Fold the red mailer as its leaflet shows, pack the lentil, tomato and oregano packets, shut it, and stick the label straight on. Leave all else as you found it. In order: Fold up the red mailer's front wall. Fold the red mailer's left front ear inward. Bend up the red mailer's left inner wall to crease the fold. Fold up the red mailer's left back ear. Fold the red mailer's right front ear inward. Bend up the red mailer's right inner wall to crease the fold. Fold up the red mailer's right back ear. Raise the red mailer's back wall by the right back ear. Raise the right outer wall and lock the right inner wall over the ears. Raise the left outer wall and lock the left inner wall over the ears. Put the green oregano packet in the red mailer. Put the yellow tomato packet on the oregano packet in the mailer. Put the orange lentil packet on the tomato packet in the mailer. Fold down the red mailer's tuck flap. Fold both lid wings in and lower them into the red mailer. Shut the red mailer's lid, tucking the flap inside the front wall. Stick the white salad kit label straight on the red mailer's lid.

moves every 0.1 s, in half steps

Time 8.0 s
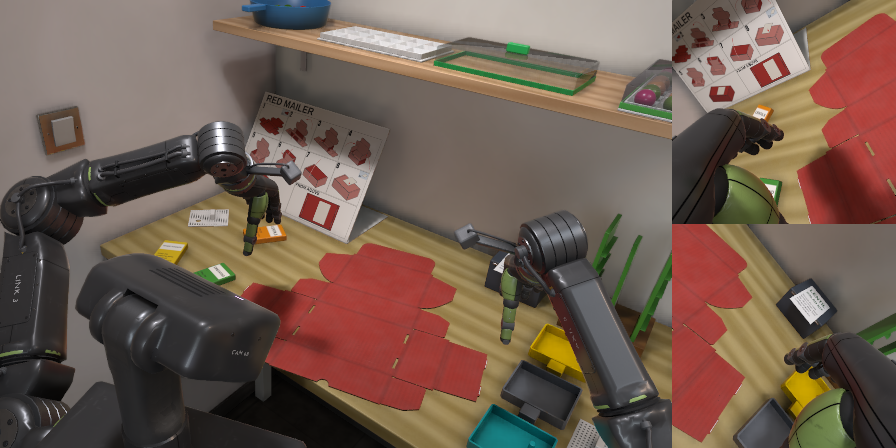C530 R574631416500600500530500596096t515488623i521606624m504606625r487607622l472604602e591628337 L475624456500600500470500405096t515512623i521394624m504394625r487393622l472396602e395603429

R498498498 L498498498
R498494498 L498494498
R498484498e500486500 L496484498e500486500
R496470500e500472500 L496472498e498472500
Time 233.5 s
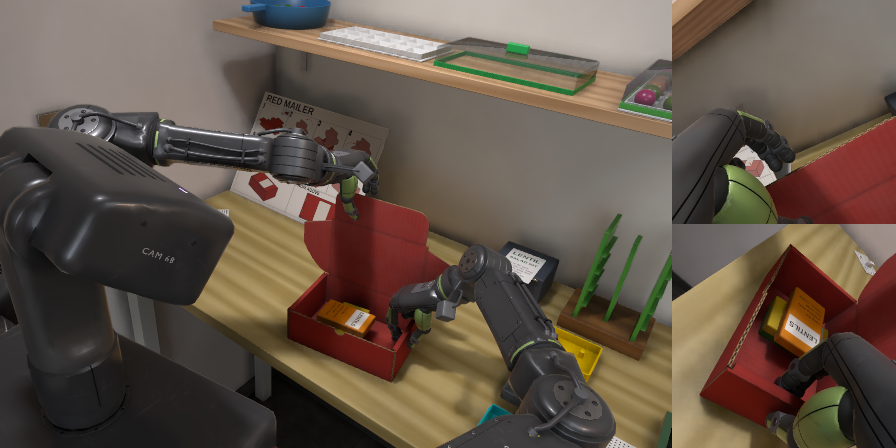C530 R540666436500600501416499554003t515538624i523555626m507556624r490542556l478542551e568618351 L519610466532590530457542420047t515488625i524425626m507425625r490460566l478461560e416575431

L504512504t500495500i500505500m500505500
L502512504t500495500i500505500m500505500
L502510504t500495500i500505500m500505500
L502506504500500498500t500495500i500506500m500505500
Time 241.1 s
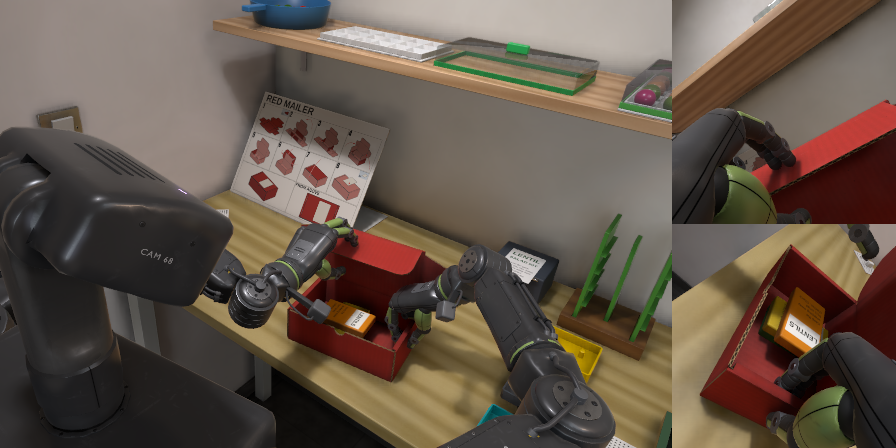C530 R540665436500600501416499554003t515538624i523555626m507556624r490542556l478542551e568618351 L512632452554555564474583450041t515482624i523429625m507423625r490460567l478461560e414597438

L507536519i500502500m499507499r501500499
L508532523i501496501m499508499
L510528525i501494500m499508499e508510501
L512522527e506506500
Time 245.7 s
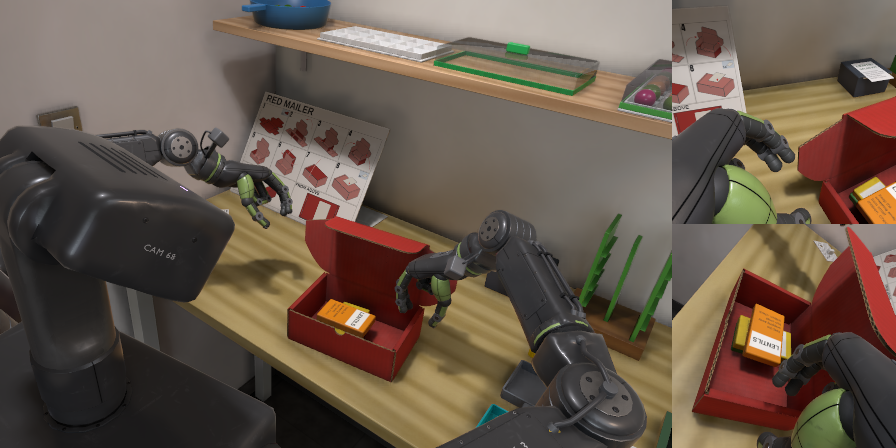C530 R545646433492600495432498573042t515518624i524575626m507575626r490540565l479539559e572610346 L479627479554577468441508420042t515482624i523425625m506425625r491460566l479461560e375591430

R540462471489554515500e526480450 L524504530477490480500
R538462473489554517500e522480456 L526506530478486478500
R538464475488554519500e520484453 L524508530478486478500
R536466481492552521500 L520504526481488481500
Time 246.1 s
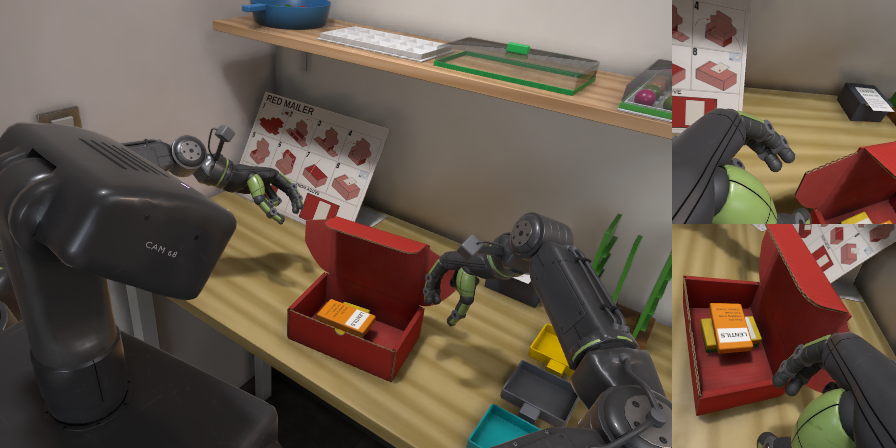C530 R553637428477597494467498594042t515518624i524575626m507575626r490540566l478539559e577606335 L485627486569561461449502414042t515482624i523425625m506425625r491460566l479461560e380597434

R535464489498550524500 L515498517487490485500e519528512
R535474495502550526500e513502461 L508506507492494493500
R532470498506550529500e511498459 L502498500496498498500
R532468502510548529500e509494459 L500490498500500498500
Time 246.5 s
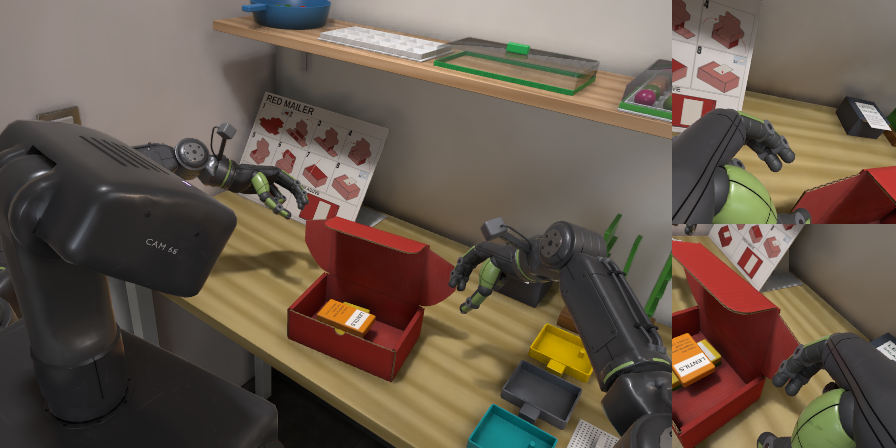C530 R559631428460591506500493600042t515518624i524575626m507575626r490540566l478539559e580604326 L487627488573556460452500412042t515482624i523425625m506425625r491460566l479461560e382600435

R530478502508548529500e509508467
R525474510508542529500e506506480
R523486518508534531500e503508492
R520502526505526533500e500514506 Le506506502
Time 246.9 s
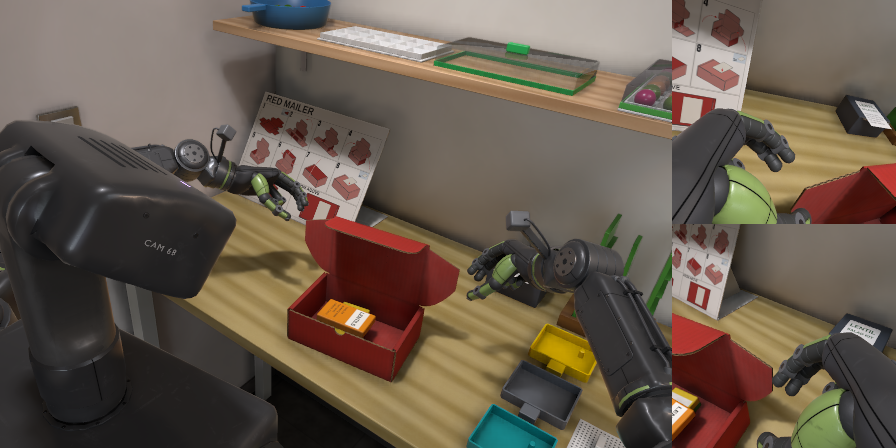C530 R564628431445580526532492594042t515518624i524575626m507575626r490540566l478539559e581606320 L487628488573556460452500412042t515482624i523425625m506425625r491460566l479461560e382600435

R515500533505518533500
R511502537505514533500
R511504535506514531500
R510504529506512525500
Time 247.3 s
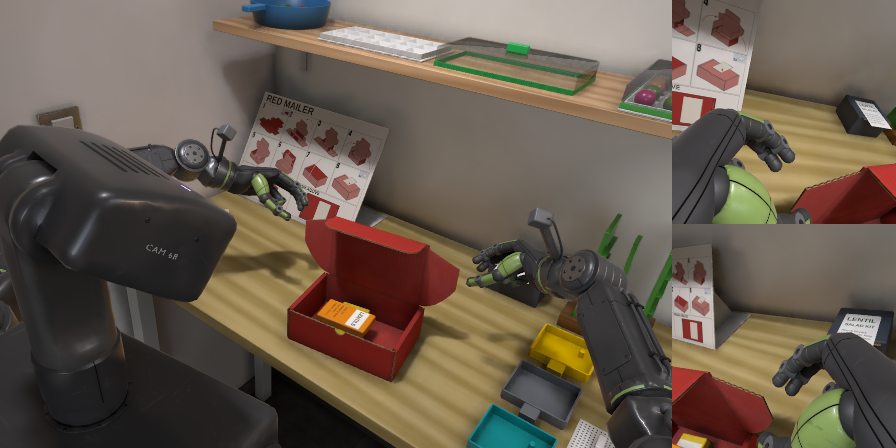C530 R568628440431562537546498589042t515518624i524575626m507575626r490540566l478539559e581610324 L487628488573556460452500412042t515482624i523425625m506425625r491460566l479461560e382600435

R506502521505508518500 L498498498
R501500510503504510500
hold
hold
hold
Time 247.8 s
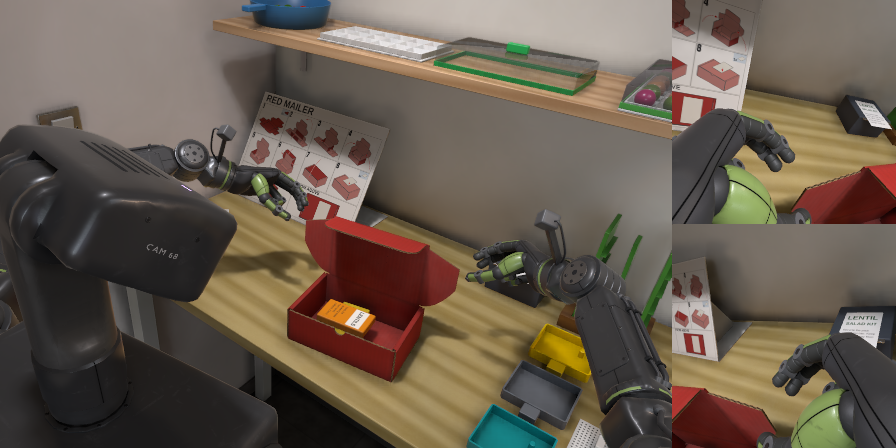C530 R568628443428556540548500588042t515518624i524575626m507575626r490540566l478539559e580612326 L487628488573556460452500412042t515482624i523425625m506425625r491460566l479461560e382600435

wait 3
L500496494
R498498498
hold
hold
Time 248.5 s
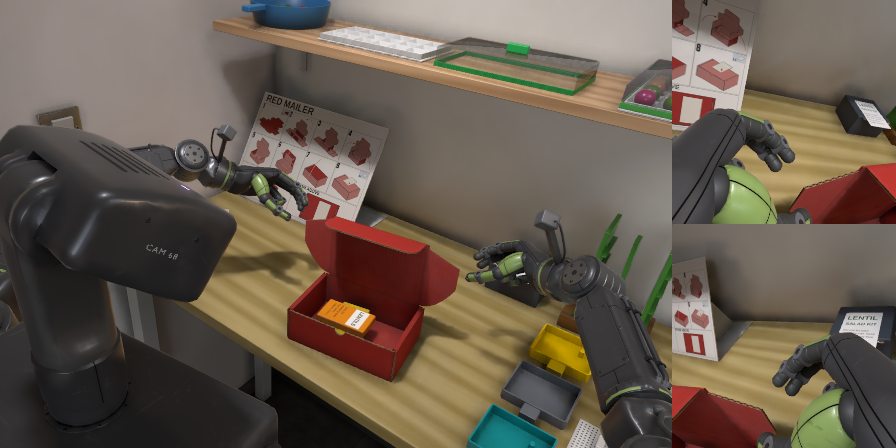C530 R568628443428556540548499588042t515518624i524575626m507575626r490540566l478539559e580612326 L487627487573556460452500412042t515482624i523425625m506425625r491460566l479461560e382600435

hold
Le502520502
Le502538504
Le504540504
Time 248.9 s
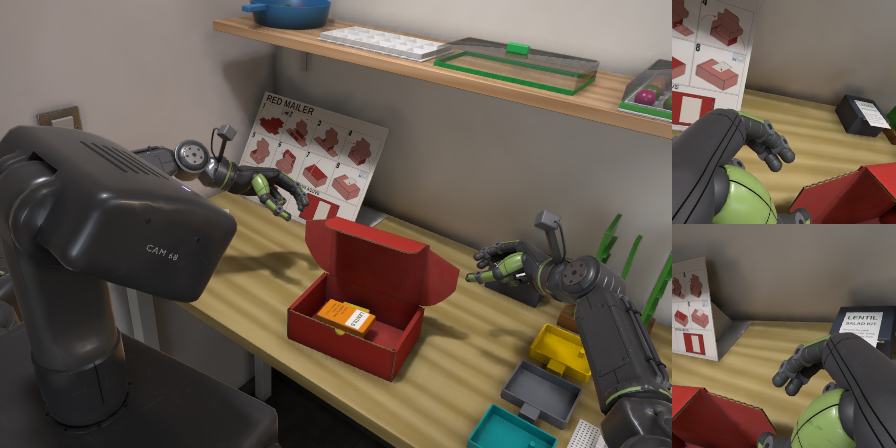C530 R568628443428556540548499588042t515518624i524575626m507575626r490540566l478539559e580613326 L487627487573556460452500412042t515482624i523425625m506425625r491460566l479461560e382604435

Le504538504
hold
Re498498504 Le508538503
Le512548503
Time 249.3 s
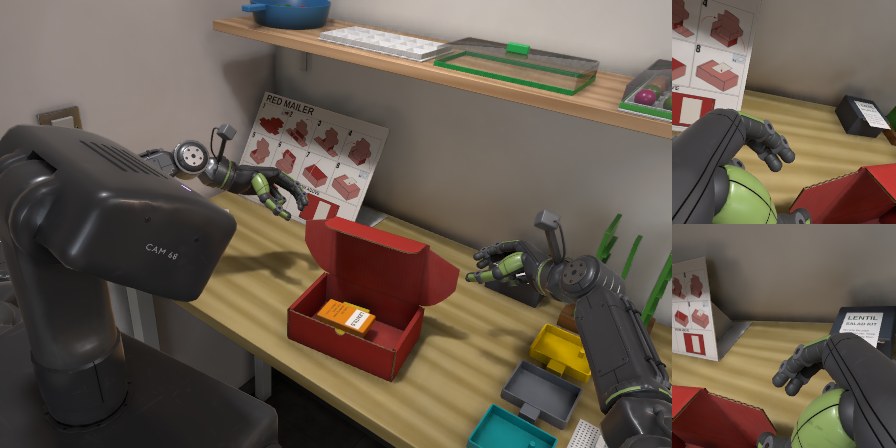C530 R568628443428556540548499588042t515518624i524575626m507575626r490540566l478539559e580612326 L487627487573556460452500412042t515482624i523425625m506425625r491460566l479461560e382611435

Le512544501
Le516542501
Le518546499
Le520542500
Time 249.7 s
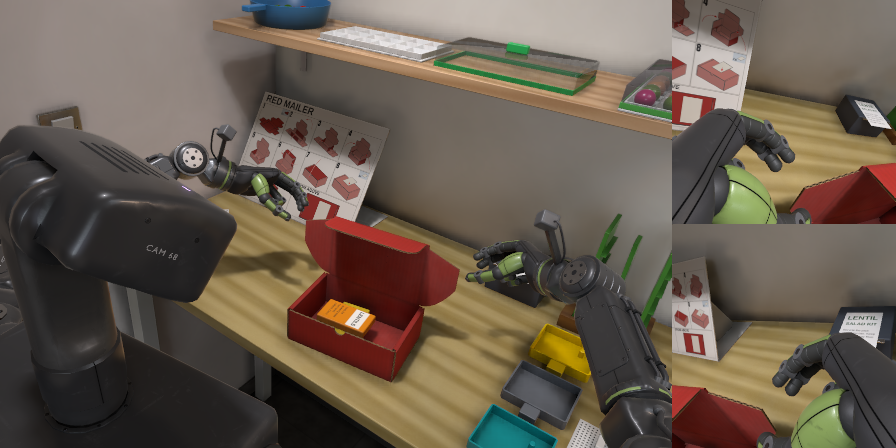C530 R568628443428556540548499588042t515518624i524575626m507575626r490540566l478539559e580613326 L487627487573556460452500412042t515482624i523425625m506425625r491460566l479461560e385621435

Le524540500
Le526542498
Le530540498
L500498498e534542497
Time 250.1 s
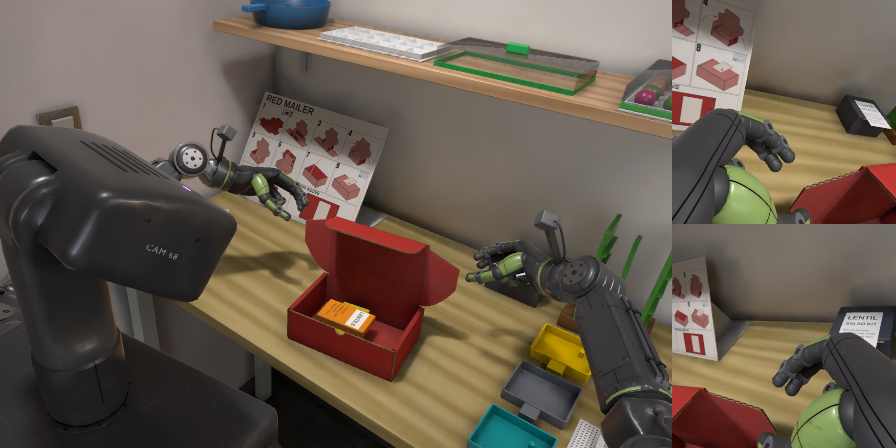C530 R568628443428556540548500588042t515518624i524575626m507575626r490540566l478539559e580612326 L487627487573555460452500412042t515482624i523425625m506425625r491460566l479461560e389629434

Le536538497
Le540538495
R496498500t500505500i500494500m500494500 L500498496t500496500i500504500m500505500e537532495
R492502501 L506504494
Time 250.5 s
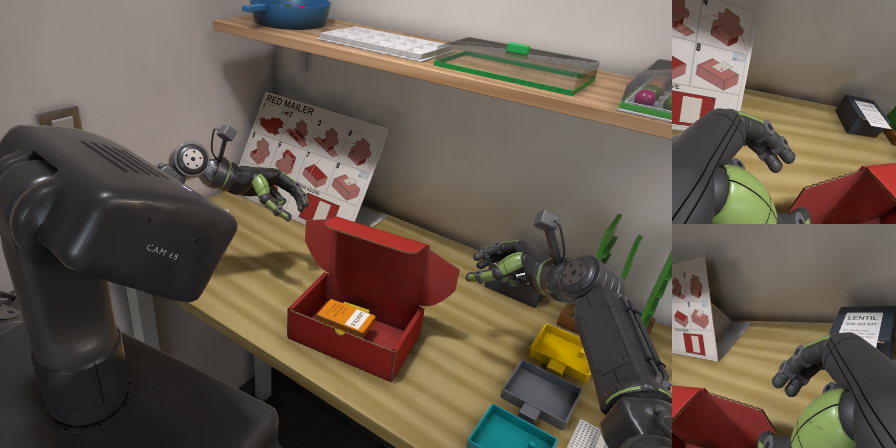C530 R568628443428556540548499588037t515520624i524572626m507572626r490540566l478539559e580612326 L487628487573555460452500412038t515480624i523426625m506427625r491460566l479461560e396638433

R484508505i500494500m500494500 L513506491t500496500i500504500m500505500
R477512508t500504500i500494500m500494500 L519512487t500496500i500504500m500505500
R473516512t500504500i500494500m500494500 L523516484i500504500m500505500
R471516514t500504500i500494500m500494500 L525516484t500497500i500504500m500505500
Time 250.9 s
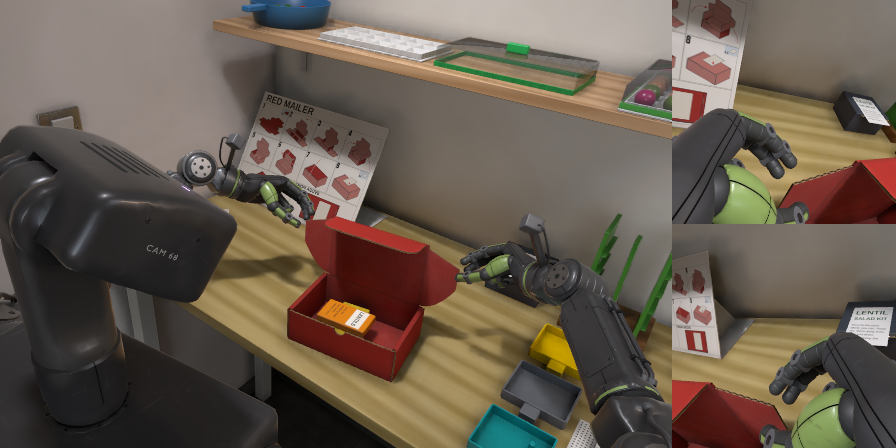C530 R563632445428556540548500588024t515525624i524565626m507565626r490540566l478539559e580614328 L492631485573555460452500412029t515476624i523432625m506433625r491460566l479461560e398640432

R473516512t500504500i500493500m500494500 L525516484t500497500i500504500m500505500
R475514510t500504500i500494500m500494500 L523516486t500497500i500504500m500505500
R479512508t500505500i500493500m500494500 L517512487t500496500i500504500m500505500
R486506505t500505500i500493500m500494500 L509504491t500496500i500504500m500505500
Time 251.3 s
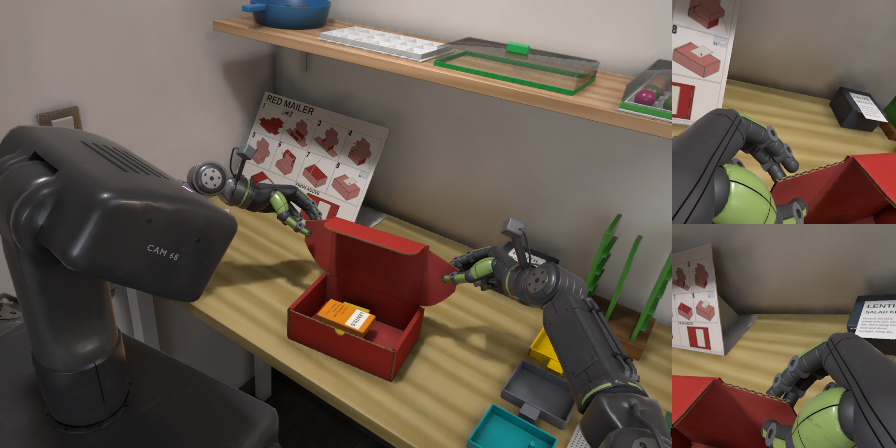C530 R559635448428556540548499588012t515530624i524557626m507558626r490540566l478539559e579615330 L496634482573555460452500412020t515472624i523436625m506439625r491460566l479461560e400642431

Rt500505500i500493499m500494499 L502500494t500496500i500504500m500505500
R496500498t500505500i500494499m500494499 L500498498t500496500i500505500m500505500
Rt500505500 Lt499496500i500505500m500505500
R498498498t500505500 L498498498t499496500i500505500m500505500
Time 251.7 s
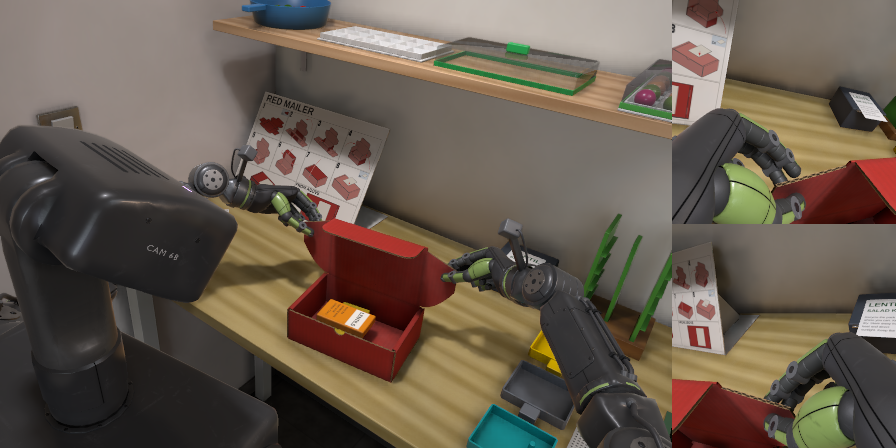C530 R558635448428556540548499588001t515535625i524552626m507552625r490540566l478539559e579615330 L497634482573555460452500412009t515468624i523442625m506445625r491460566l479461560e400642431

R498498496500504500500t500501500m499500500 L496498496500496500500t500496500i500505500m500505500
R494498494500510500500t500505498i499497499m499498499r500500499e505478492 L495498492500488500500t500496500i500505500
R491498489498518500500t500509497i498495498m499495498r500500497l501500498e507466483 L495498486502480500500t500496500i500505500
R489498485498526500500t501511496i498494498m500494497e508466479 L493498481502474502500t500499500
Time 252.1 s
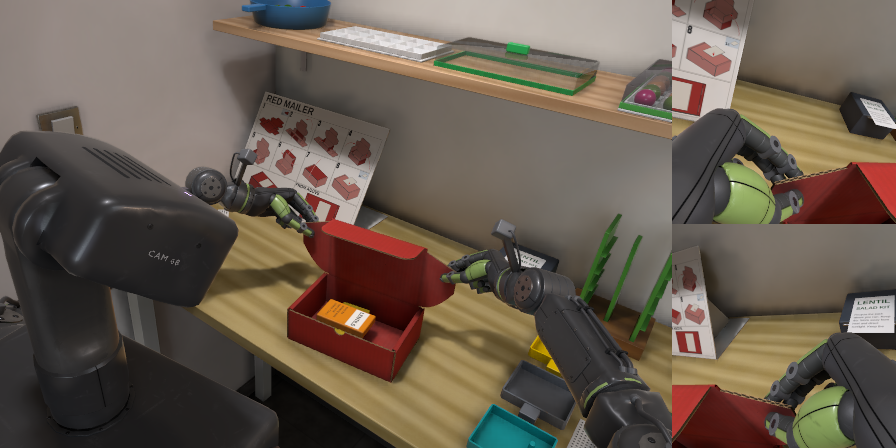C530 R558635447432557547557500582000t515537624i524551625m506552625r490540564l479539558e580611327 L496635481577556468462500408001t515464624i524448626m506448626r491460566l479461560e398645430

R485498483500528500500r500500497l501500497e506470478 L494496479500470502500t500496499i500501499m500503498
R483498483502530500500t501511496m499493497r500500497e503480486 L496496480500470500500t501492497i499502498m499506497r499500497l501499498
R483500485500530502500l501500498e503500490 L498500480500470498500t502489496i499503498m499507496
R481498486500532502500t501510497r500500497l500500498 L500498478500468498500r500500497l501500497
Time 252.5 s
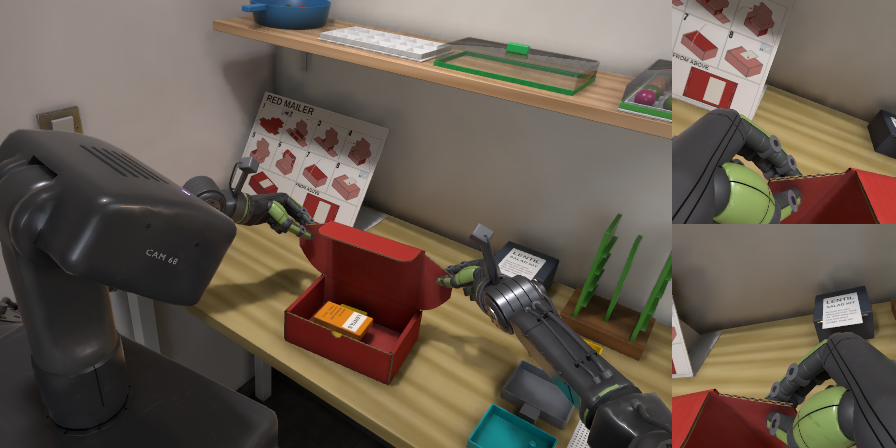C530 R555635444444557560573500568000t514537624i524550625m506552626r490540561l479540555e581607323 L495634477582556487484500401000t514463624i523449624m506448626r490460563l479460558e393648428

R477498490500536500500 L502496476500466500500m500508496r500500497l501500497
R475498492500536500500r500501497l500500498 L506498472498464500500
R471498492502536500500 L510498471500464500500t504492498i499503499m499509496r500500497l500500498
R468498496502536500500t503509497m500492496r500501498l500501498 L512496469500464498500i499504499r500500497l500500498
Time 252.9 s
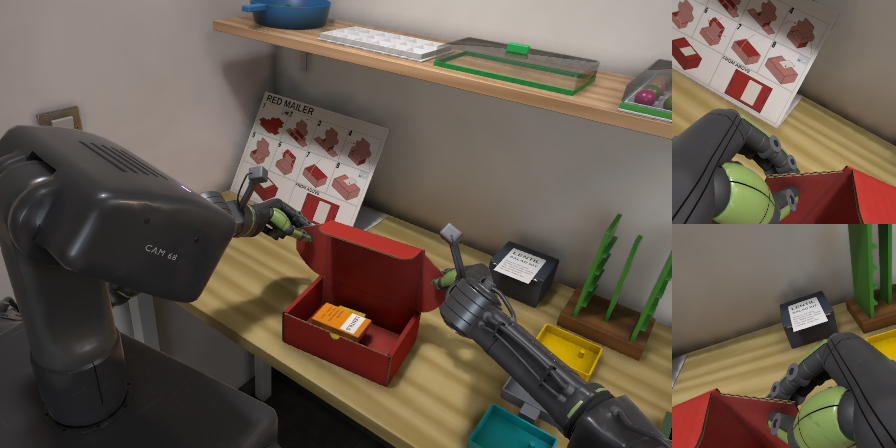C530 R553635442463556574589499545000t514538624i524551626m506552626r490541558l479540553e581611324 L495634474582556510511501401000t513461623i523448625m507447626r490460560l479461555e396651426

R466496497500536500500e484504555 L516498469500464498500
R466498499500536502500i498493497r500501498 L518498473500464500500t504493498i499506498r500499497l500499498
R468498502500536500500 L518496475500464500500
R468498504500536500500m500495497r499501499l500501499 L520496475500466500500t503491497m500506497l500499498e564500497
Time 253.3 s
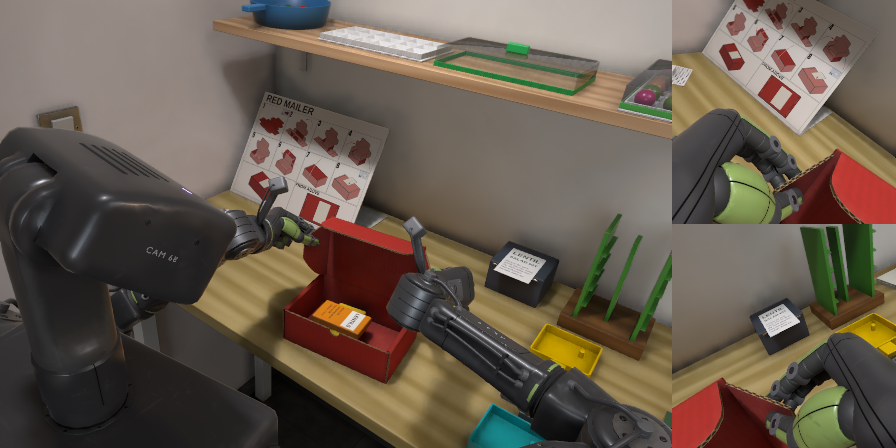C530 R548635442484556581598499520000t515537624i524552626m506550625r490541556l478541552e577612335 L497634470577556532538500407000t515463624i524447625m506450625r490459557l479460553e408655425

R465498505500534500500 L522498474500468500500e564496497
R467498507500526500500 L524498478498474500500t502490497m500505498r499499499l500499499
R469498510500516500500t500511497i498492497m499496498r500502499 L526498480498484500500
R473498510 L525496484
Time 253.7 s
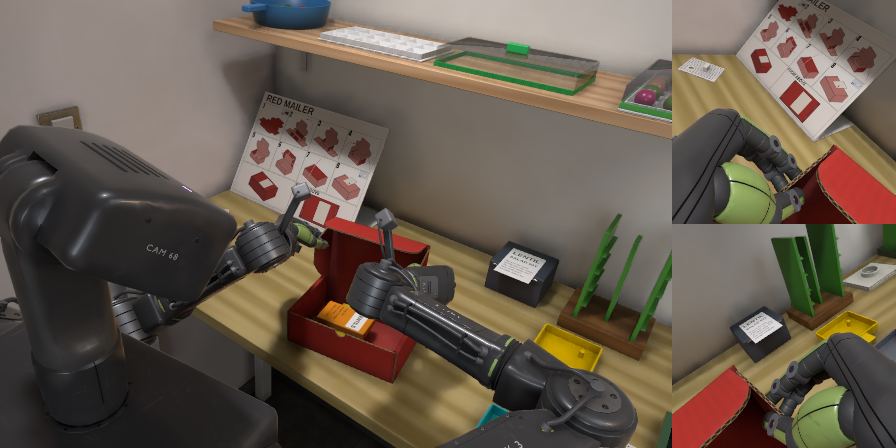C530 R544635444499555583600499502002t517535625i524554626m507551625r490543556l478542551e571613347 L501634467570555545554500416001t517464624i524446626m507449626r490458556l478459551e419654424

R475500510 L521498486t500490497r500498499
R477500508498498502500 L519498487500504500500
Rt496511496
L513498491t497491497m499508496
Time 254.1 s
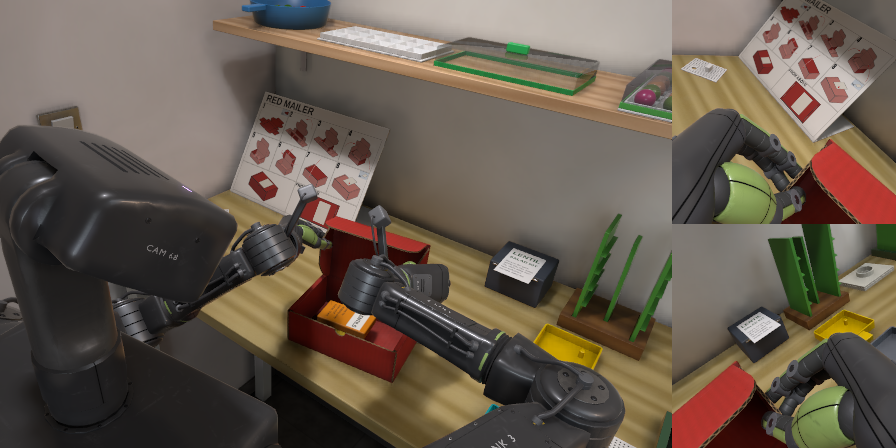C530 R542635444501556583600499500003t518536625i525556627m506551625r490543555l478542551e569613350 L502634467569556546555500417004t518464624i524443627m507447627r490457556l478459551e422654423

hold
hold
R486500501502492500500 L509500489
R482504497504492498500 L507504485502506498500
R481508490506494496500t495511497i497488496m500495498 L504508478508506497500
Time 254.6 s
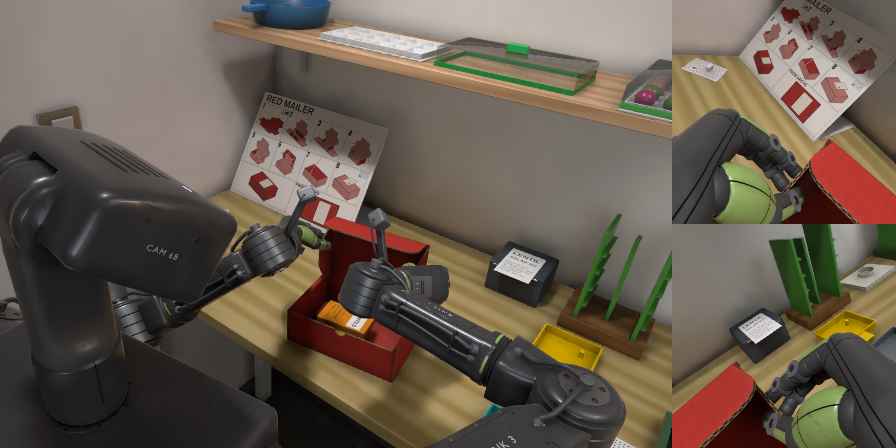C530 R542635444501555584600498500003t518536624i525556627m506551625r490543555l478542551e570614350 L502634466569555546555500417004t517464624i524443627m507446627r490457556l478459551e421655423

R477512486510492495500 L502512474513506493500
R475518482515492493500e503540488 L500516470515506493500
R475522480517492491500e497556490 L498520468517506493500t497492498i498511496
R475524482517494491500e497556490 L498522470517506491500
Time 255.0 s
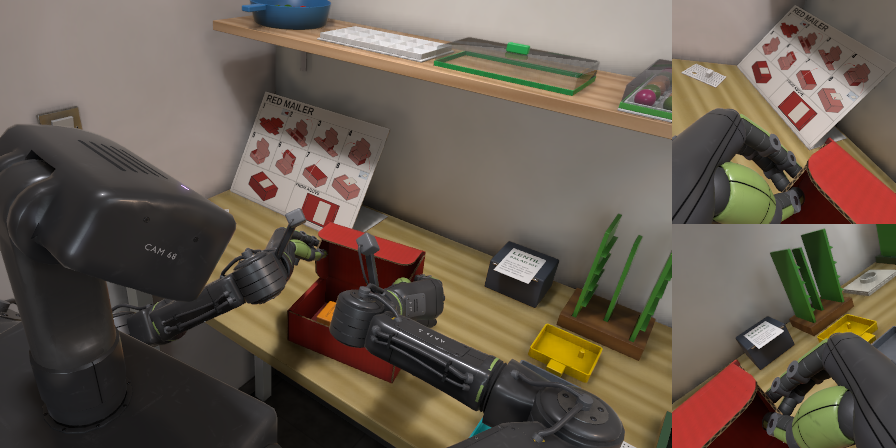C530 R540637440503544590600492501004t517535625i524556627m507552626r490543555l478542551e570621347 L500636462572545553556508417004t517464624i524442627m507446627r490457556l478459551e416660420

R477528484519494489500e495558488 L500526472519506489500
R477530486519494489500t495511496e493562483 L500528474519506491500
R477532486517494489500e489566481 L502530474519506491500
R479534488517494489500e487562481 L502532476521506492500
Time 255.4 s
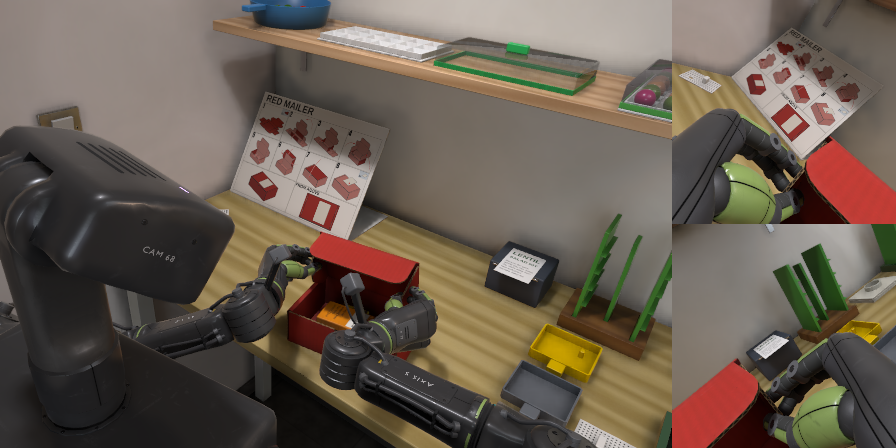C530 R538641435506529595599484499005t516535625i525557627m507553626r490543555l478542551e569633344 L498640457575530559557515419005t516465624i525442627m507446627r490457556l478459551e409665415

R481536490517494489500e488558479 L502534478519506493500
R483536493515494491500e485552481 L503536482517506493500
R482536495513494491500e485546483 L505536482517506493500
R484534497509494493500e487536485 L507532485512506497500
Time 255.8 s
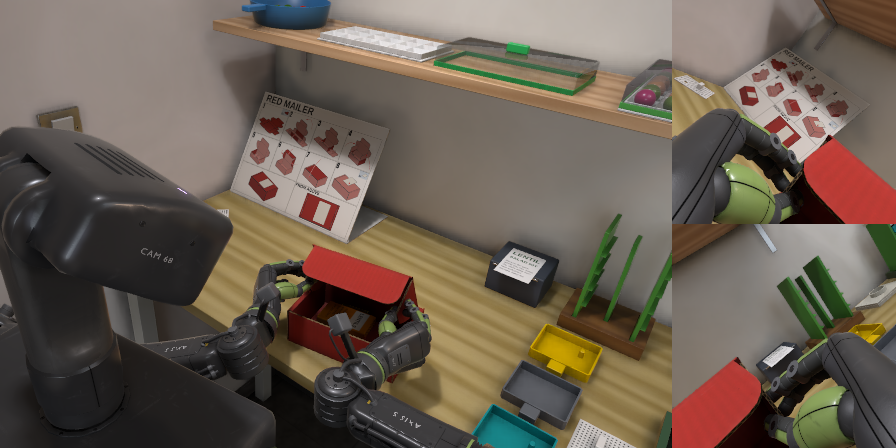C530 R536646432507515599597477496005t515535625i525557627m507553626r490543555l478542551e566644340 L496645454577515562559522422006t515465625i525441627m507446627r490457556l478459551e403669411

R486526501504494494500e489528489 L509526491508506499500
R488520505e492518493 L511520493
hold
R492508505 Lt500491497i496514495
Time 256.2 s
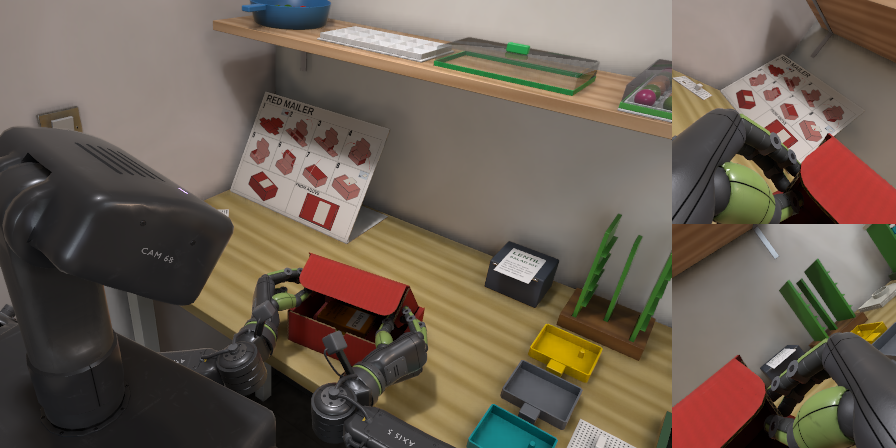C530 R535649431507510599597475496006t514534625i525558628m507553626r490543555l478542551e565648338 L495648453577510563559525423006t515465625i525441627m507446627r490457556l478459551e401670409

Rt499512496i497485495m499494497
hold
L510506497
Rt499513496i495482493 Lt501491498i498512496m499507497
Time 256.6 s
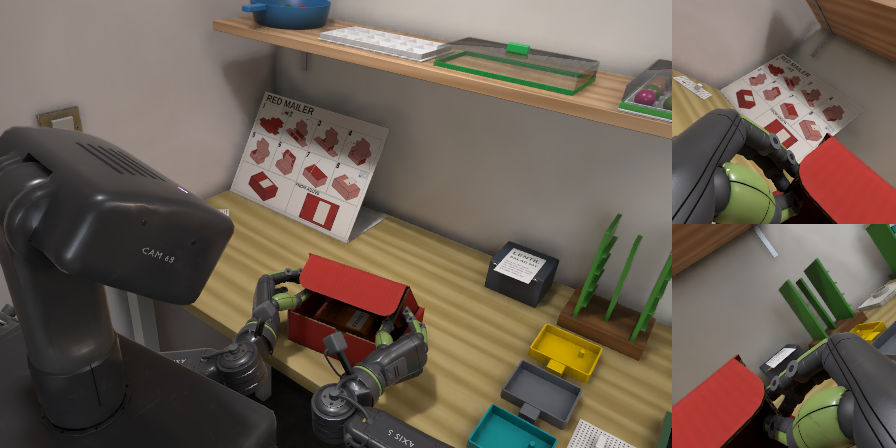C530 R535649431507511599597475496006t515534625i526558628m506552626r490543555l478542551e565648338 L496648453577511563559525423007t515466625i524441627m507446627r490457556l478459551e401670409

Rt500525490i493476489m499490494r500499502l501500501 L508506497t500496499i499505498m500503498
R494506506t503538481i491469485m498483490e496510496 L506506498t500501500i500499500m500499500
R496506506t504542477i490467483m498481488r500500501e495514492 L504504498t500503500i499498500m500497500
R498504502l500500499e497512488 L500502498t499504500i499498500m500496500
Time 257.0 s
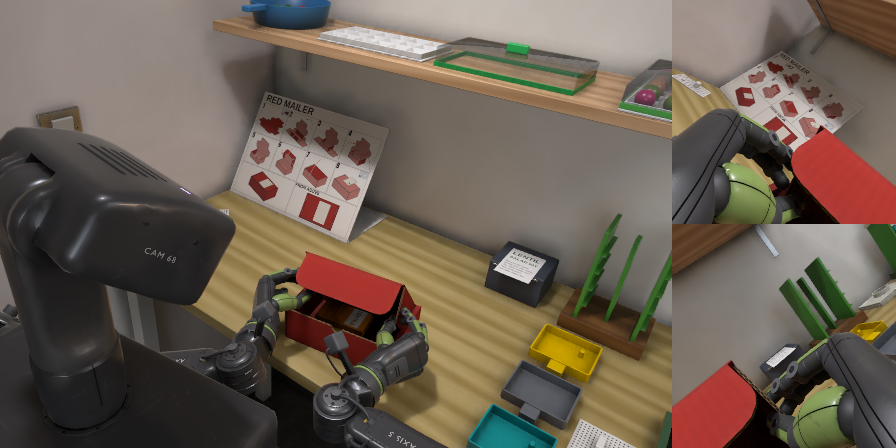C530 R536649432507511599597475496000t514538624i525554627m506551625r490543557l479542552e565649337 L496648453578511561558524422014t516469625i524435628m507444627r490457556l478459551e401670409

R500504498m498481488r500501499e499510486 L496500500t499511499i499493498m500484499r500501502l500501502
R502504496i491471484e499510486 L492500501t499517499i499488497m500482499r500502506l500501503
R502504496e499510486 L490500499498500504500t500510499i499487496m500487498r500502504l501503504
R502504496e499510486 L489498493496500504500t500503500r500503504l501501505
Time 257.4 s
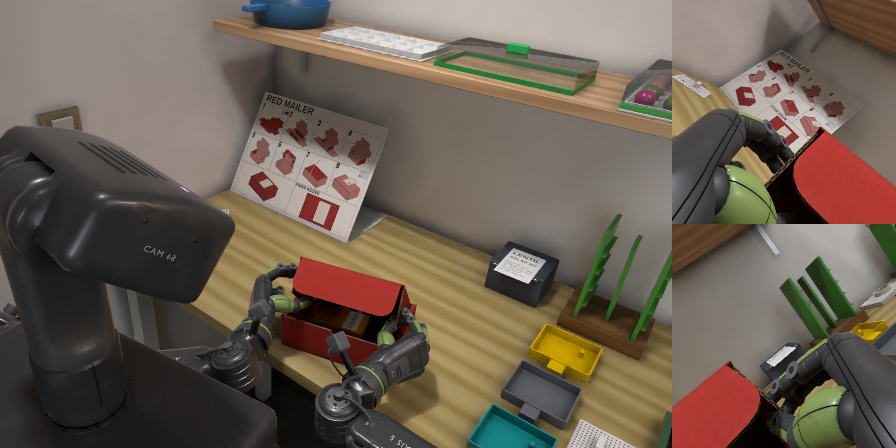C530 R536649431506511599597475497000t515538624i525554626m506549624r490543556l478541551e564652334 L494649452578513561557524421042t515482624i523423624m507427625r490459560l478461555e399670410

R504504496e499508490 L487496483490500505500i500499499r500502504
L486494475485500509500i501504501
Rm498484490 L484494471483502511500t500499500i501505502l500500502
L482494471481502511500r500500502e498496504
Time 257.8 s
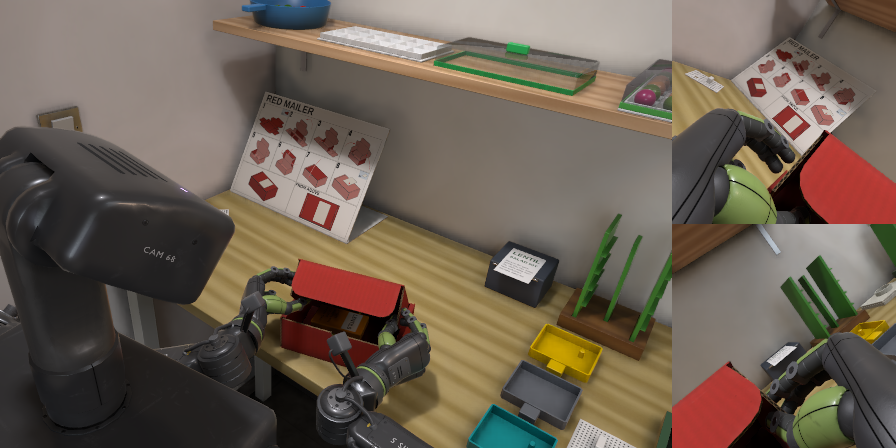C530 R536649431505512599597475498000t515538624i525553626m506549625r490543556l478541551e564653333 L491648447578525558555519418039t515480624i524426625m507427625r490461564l478461558e398670409

L475492482481508511500
L468488498483516511500r500499501l501500501
L459488513483526513500r500499501
L454486523483536513500
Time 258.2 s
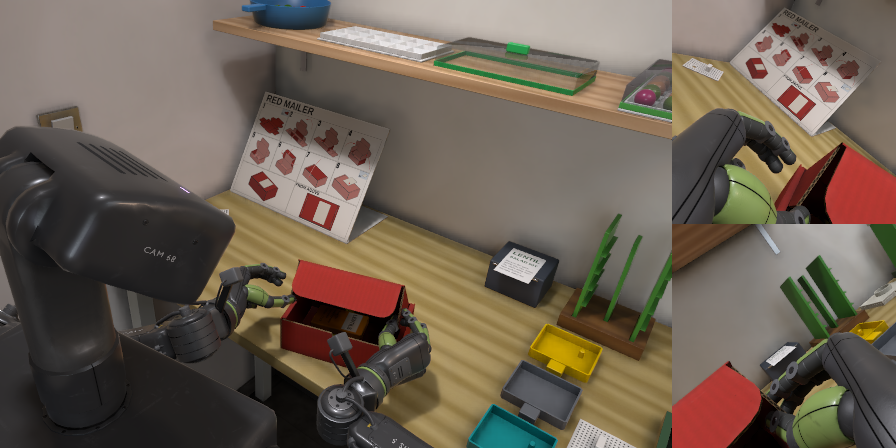C530 R536649431505512599597475498000t515538624i525553626m507549625r490543556l478541551e564653333 L484647447582539542540512409038t515480624i524427625m507427625r490460566l479461559e389665413

L454482527483540515500e386412527
L460478525485540517500e396400524
L474468526488540521500e424396526
Ri491471483m498485490 L492456527494544528500
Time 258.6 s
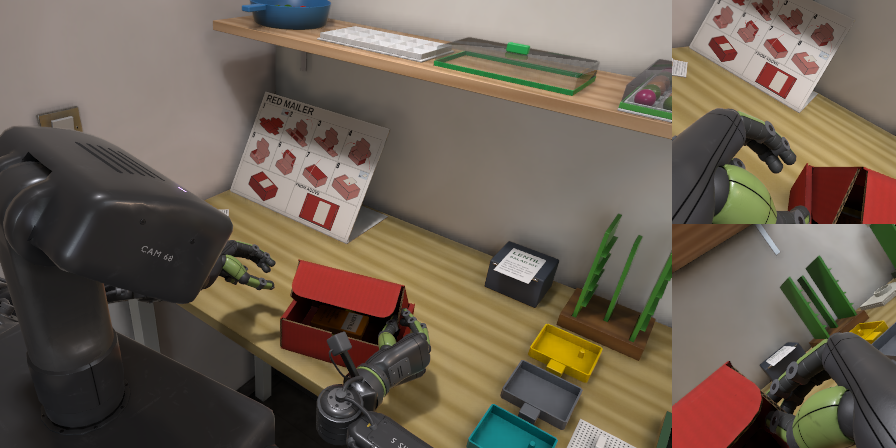C530 R536649431506512599597475498000t515538624i525553626m507549625r490543556l478541551e564653333 L477642452584554512510507401038t515480624i524427625m507427625r490460566l479461560e368645418

L504444528498546532500
L512440529497546534500
L514440527499548536500
L518440523499548536500
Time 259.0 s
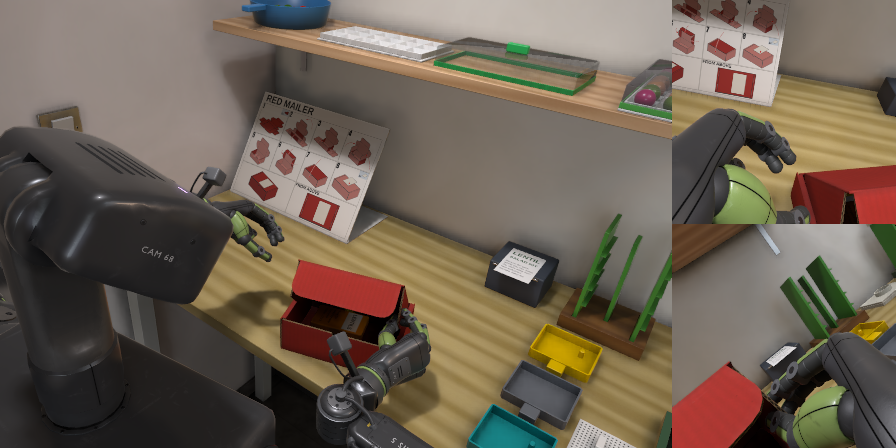C530 R536649431505512599597475498000t515538624i524553626m506549624r490543556l478541551e564653333 L479630458567573486474505404038t515480624i524427625m507427625r490460566l479461560e369629426

L527444514501542536500
L542452503503534536500
L561464489507522539500
L578474476513510541500
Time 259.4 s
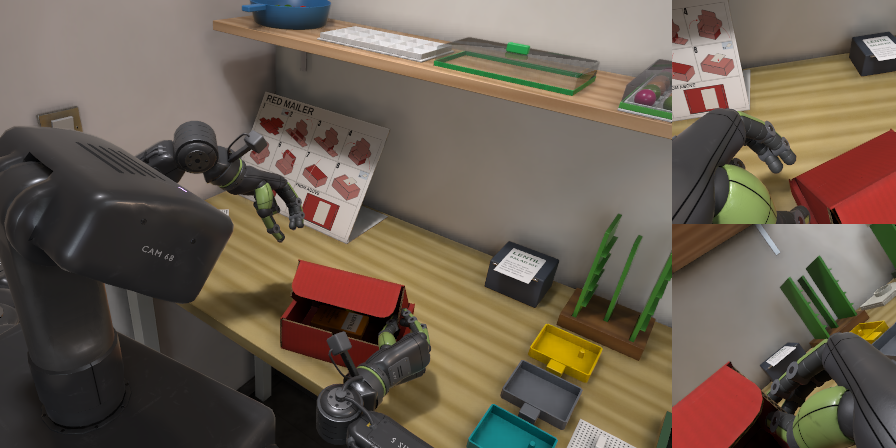C530 R536649431506512599597475498000t515538624i524553626m506549624r490543556l478541551e564653333 L488622458540589477453498412038t515480624i524427625m507427625r490460566l479461560e388619436

L587478469517502541500
L589480467517500541500
L589482467515502539500
L585486468515502537500e628432482
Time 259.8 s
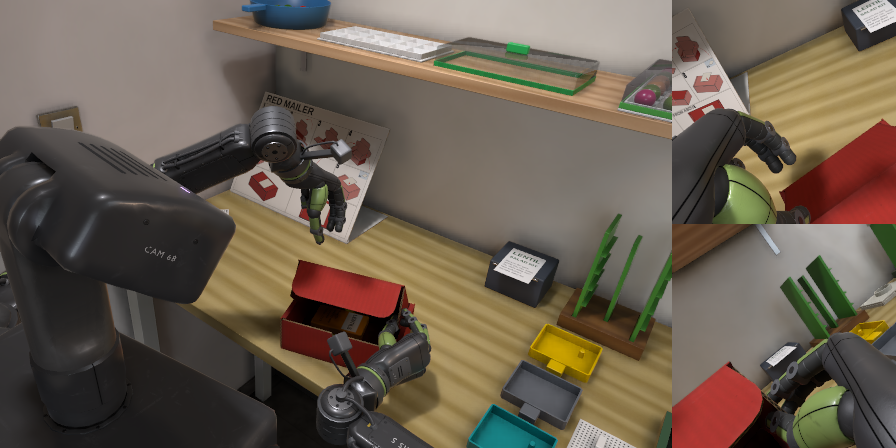C530 R536649431505512599597475498000t515538624i524553626m506549624r490543556l478541551e564653333 L506619452510599488453494412038t515480624i524427625m507427625r490460566l479461560e416605438

L566498475514500531500
L544512481510500521500
L521526490505500510500
L506536496
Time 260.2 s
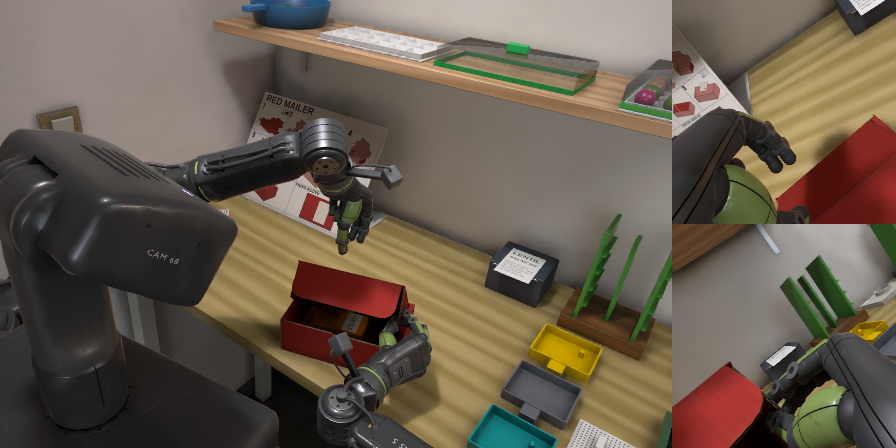C530 R536649431505512599597475498000t515538624i524553626m506549624r490543556l478541551e564653333 L514622448496600494454493411038t515480624i524427625m507427625r490460566l479461560e432599434

L498542500
L496544500
Rt504538478i491470482m499486491 L498534500
L498524498
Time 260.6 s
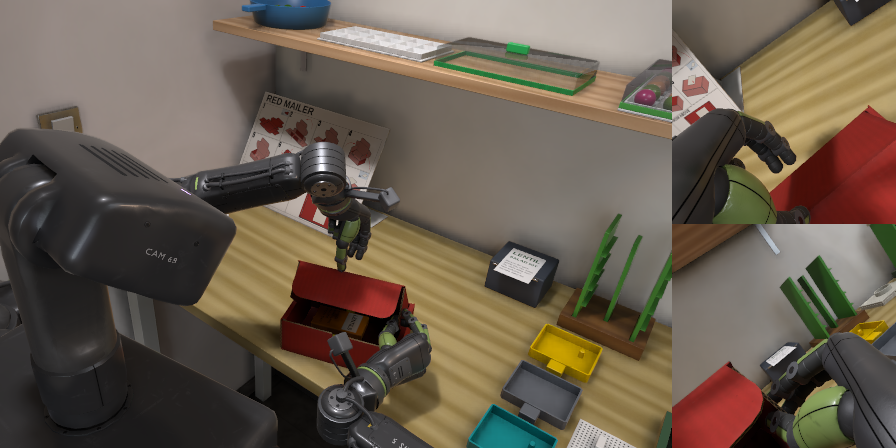C530 R536649431505512599597475498000t515538624i524553626m506549624r490543556l478541551e564653333 L514631449497600494454493412038t515480624i524427625m507427625r490460566l479461560e431605435

L498512498
hold
Lt500498500
hold
Rt504535483i493475487m499488493
Rt501517494i496487495m500494497 Lt500497500
